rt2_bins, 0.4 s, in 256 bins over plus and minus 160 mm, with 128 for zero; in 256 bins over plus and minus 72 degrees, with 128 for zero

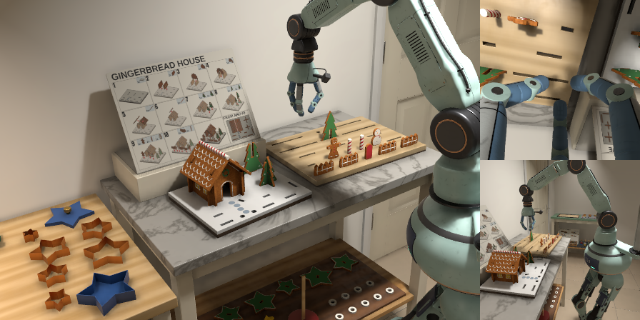R 416 -286 1045, 0 3 -100, 88 47 2, 30, tips 0 -23 146, 20 11 146, -20 12 147. Camera 101 1226 1628, 30 -85 -44, -95 -31 -5

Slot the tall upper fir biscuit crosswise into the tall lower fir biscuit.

0 102 51 120 126 128 76 202 128 128 128 128 128 128 128 128 128
